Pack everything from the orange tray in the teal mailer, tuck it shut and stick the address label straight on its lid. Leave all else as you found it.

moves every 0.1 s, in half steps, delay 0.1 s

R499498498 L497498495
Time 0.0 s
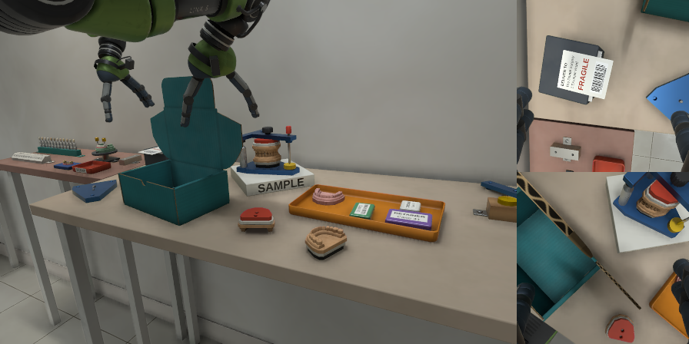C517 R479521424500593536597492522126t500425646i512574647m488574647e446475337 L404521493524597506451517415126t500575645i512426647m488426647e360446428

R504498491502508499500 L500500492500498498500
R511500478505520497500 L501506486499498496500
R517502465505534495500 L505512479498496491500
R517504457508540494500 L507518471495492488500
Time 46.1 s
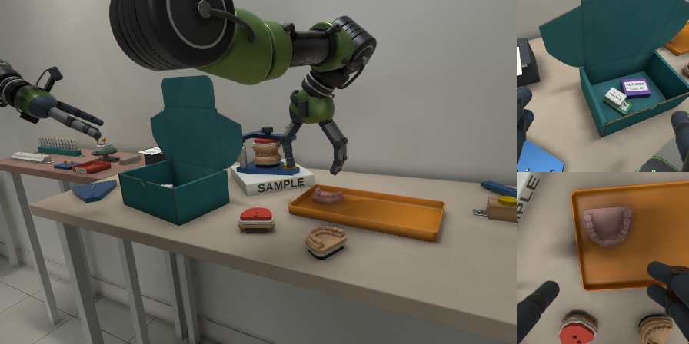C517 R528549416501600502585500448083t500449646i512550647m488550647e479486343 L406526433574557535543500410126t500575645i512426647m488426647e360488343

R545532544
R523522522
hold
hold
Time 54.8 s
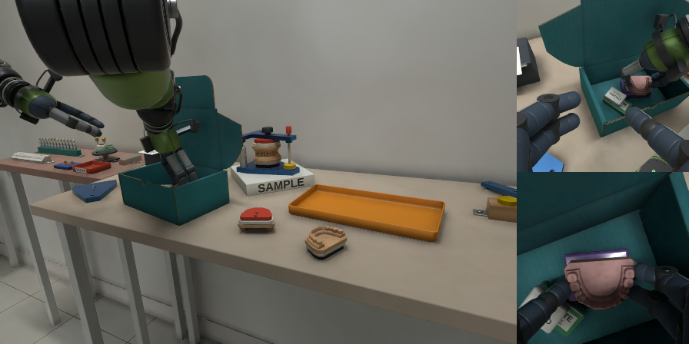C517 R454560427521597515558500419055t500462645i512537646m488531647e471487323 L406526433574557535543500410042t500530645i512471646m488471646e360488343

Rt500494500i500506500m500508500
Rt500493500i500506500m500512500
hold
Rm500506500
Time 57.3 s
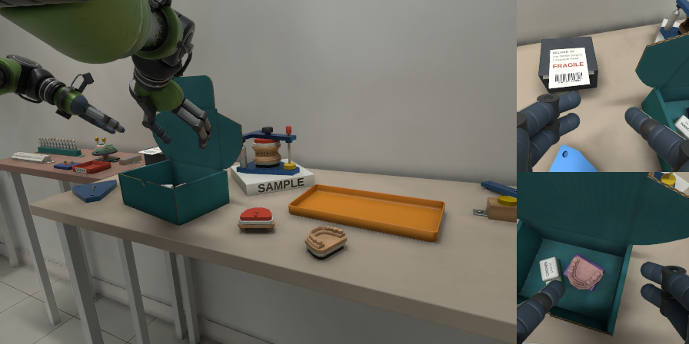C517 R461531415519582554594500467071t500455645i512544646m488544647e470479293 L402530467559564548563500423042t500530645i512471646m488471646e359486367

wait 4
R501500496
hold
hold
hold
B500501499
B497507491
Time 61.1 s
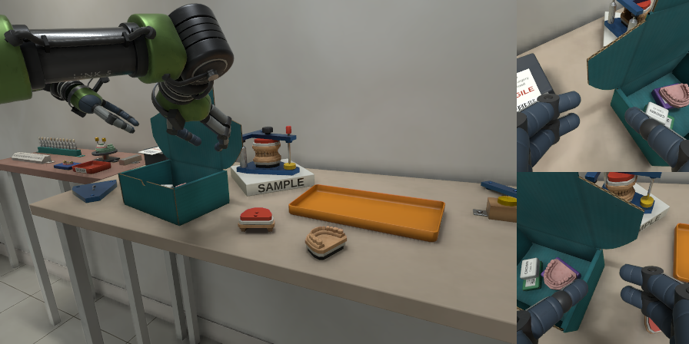C517 R476531405514569571598501480033t500475644i512526646m488526646e418488308 L414530463574564521528500404042t500530645i512471646m488471646e334485389

R541498510507480498500
hold
hold
hold
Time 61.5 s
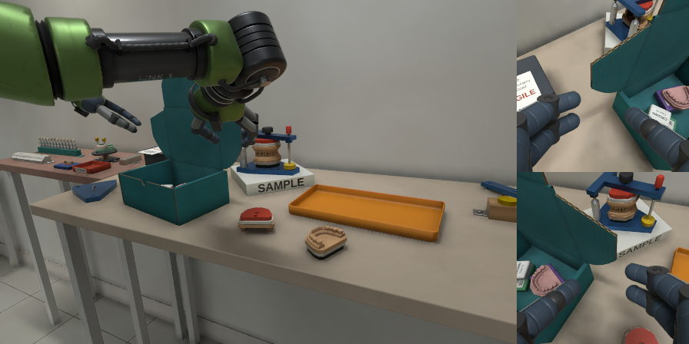C517 R485531408505564577600500494042t500470646i512529646m488529647e429487315 L415530464574564521528500404042t500530645i512471646m488471646e335484390

R499498498
hold
hold
hold
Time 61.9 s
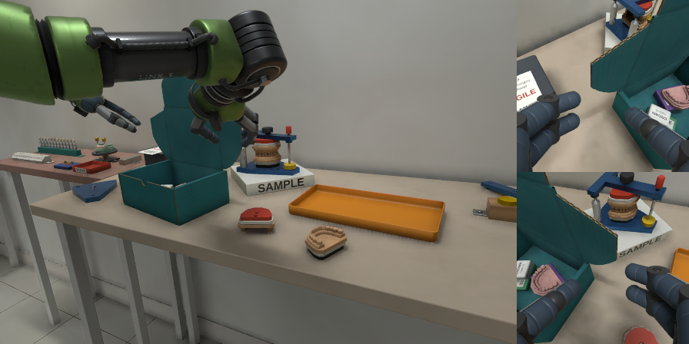C517 R485530407505564576600500494042t500470646i512529646m488529647e429487315 L415530464574564521528500404042t500530645i512471646m488471646e335484390

R500498498 L500498500
R500498498
hold
hold
R507498514 L512498511
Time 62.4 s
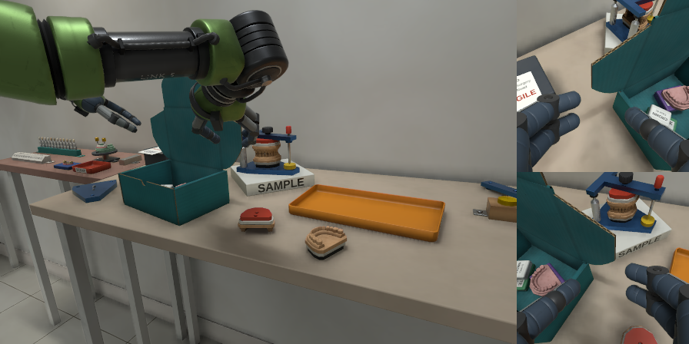C517 R485530407505564576600500494042t500470646i512529646m488529647e429487315 L415530464574564521528500404042t500530645i512471646m488471646e335484390

R516498529 L523498524
R523496543 L533496533
R522496546 L538498532
R507496547500502498500 L541498518
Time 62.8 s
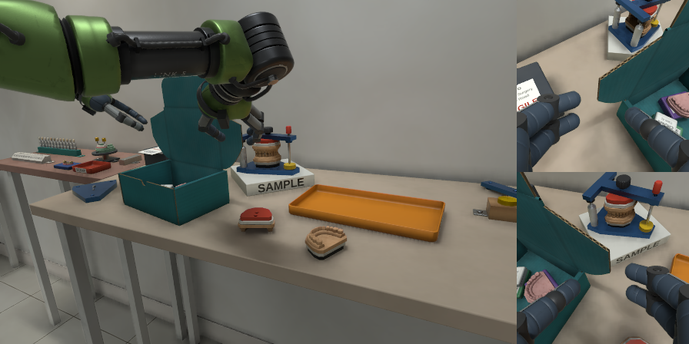C517 R488530413505564576600500494042t500470646i512529646m488529647e432486318 L419529468574564521527500404042t500530645i512471646m488471646e337483394

R490496543500504500500 L543496500500498500500
R475498537498508500500 L543496486500492502500
R472496532496512501500 L538496480499486504500
R474498522496520501500 L530498478499478504500
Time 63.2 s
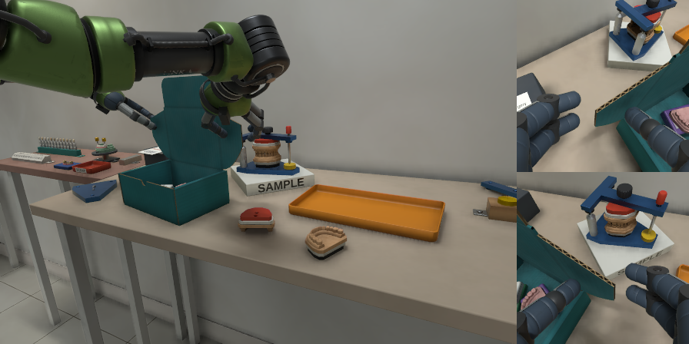C517 R487530420507565576600500491042t500470646i512529646m488529647e435485321 L427529469573565523530500405042t500530645i512471646m488471646e341481397

R478500515496528501500 L519498480497472503500
R480502505498534500500 L506500483498466501500
R483504496500538500500 L500500484500464502500
R484504490500538498500 L494502482500462500500
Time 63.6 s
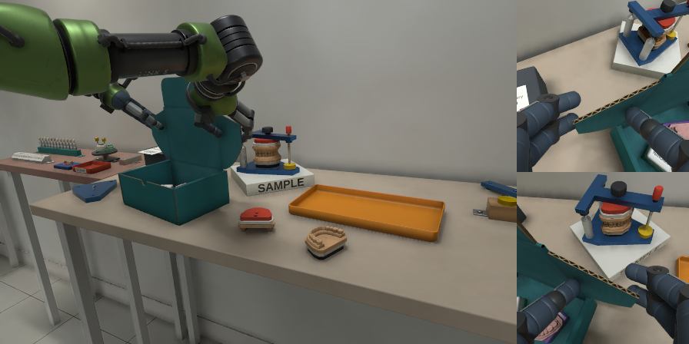C517 R484531423519567572597500474042t500470646i512529646m488530647e430486318 L430529466566567534546500411042t500530645i512471646m488471647e340483391

R484504490500538500500 L494500482500462500500
R484504490500538500500m500499500 L494500482500462498500m500501500
R483504492502538500500 L494502482500462500500
R483504492502538500500m500498500 L496502483500462500500m500502500
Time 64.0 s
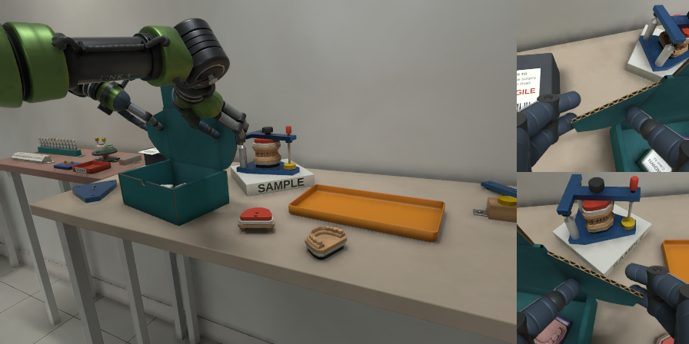C517 R482531421535567565588500453043t500469646i512529646m488531647e422488312 L429530464557567548564500424043t500530645i512471646m488469647e336486382

R483504494502538500500 L496502483500460500500
R481506493500538500500m500497499 L498502481500462500500
R481506495500536498500 L498502481500466498500m500503499
R484502496500524498500m500496499 L499502485500476498500m500504499
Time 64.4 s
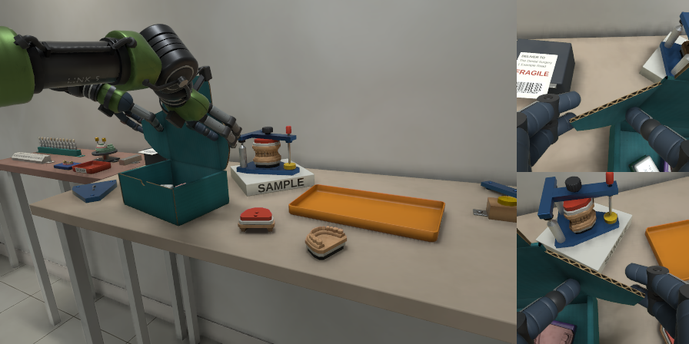C517 R479532420549567556575500434043t500470645i512529646m488531647e418488307 L428530461544567559580500440044t500530645i512471646m488469647e332487375

hold
R496498499502504500500 Lm500505499
Rm500496499 L500498498t500500501
Rm500495499 Lm500506499
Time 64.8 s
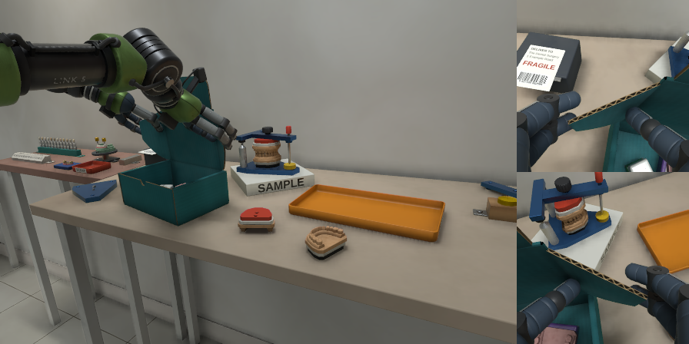C517 R478533420553567552570500429043t500470646i512529646m488531647e416488304 L428530460540567562584499446044t500530645i512471646m488469647e331487373

hold
Lm500506499
R494500499500504500500t500505500i500495500m500499500 L499500494500496500500t500494500i500505500m500501500
R486504499500512500500m500500501 L501500486500486500500
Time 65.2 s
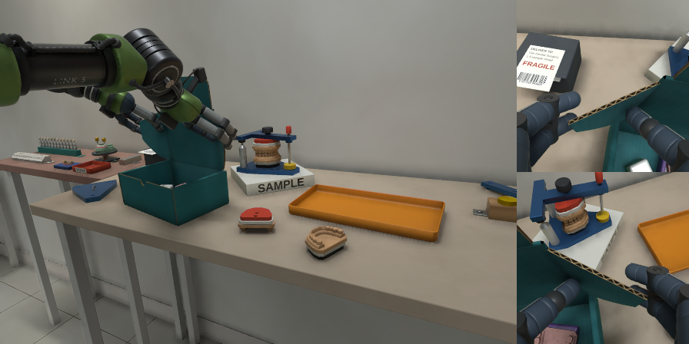C517 R478533420553567552570500428043t500470646i512529646m488530646e416488304 L428530460540567562584499446043t500530646i512471646m488469647e331487373

R478506499500516500500t500505500i500495500 L503502478500484500500t500493499i500505500m500500499
R473506500500514500500t500499500i500495500m500499500 L504502476502486500500t500493499i500505500m500501499
R473506500i500495500 L506502475t500493499i500505500m500501499
R473506502i500495500m500498499 L508502475i500505500m500501500
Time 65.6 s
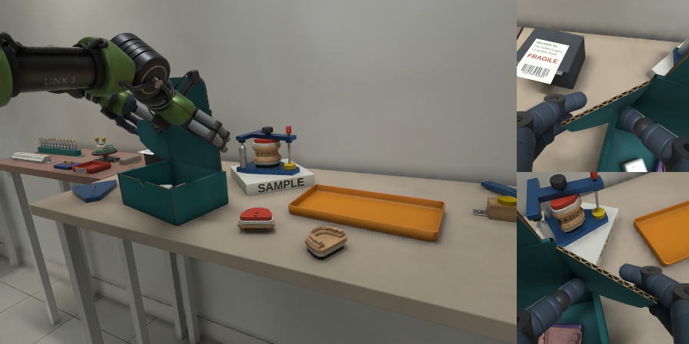C517 R475534420557567548564500423037t500474646i512523646m488533647e416488303 L429531457535567566588500453034t500523646i512477646m488465647e330487371

R474506504t500503499i500499500m500497499 L510502476t500495500i500505500m500501500
R476506506500498500500t500509498i500496499m500493499 L512502476t500495500i500505500m500501500
R477506509t500513496i500493497m500490498 L513502479500502500500i500505500m500501500
R477506511t500512496i500492497m500489497 L515502479t500495500i500499500
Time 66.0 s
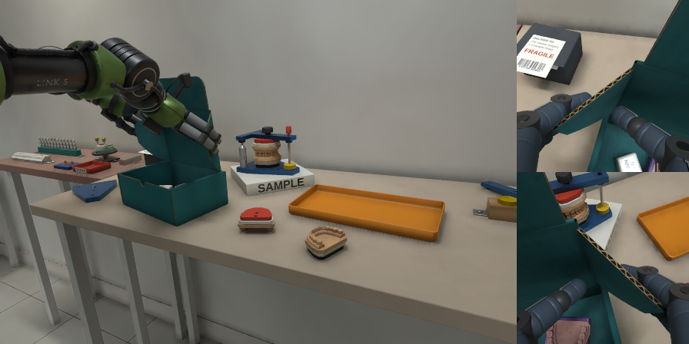C517 R471535421557567547564500423030t500478644i512520646m488531647e416488302 L431531453534567566589500454027t500516645i512482647m488463647e329488370

R478504513500498500500t500509498i500493498m500489498 L517502481498504500500t500495500i500499500
R478502515t500506499i500493499m500491499 L519500482t500495500
R482500514i500493499m500493499 L516500485t500495500
R487500509500498500500t500504499i500491498m500494499 Lt500495500i500503499
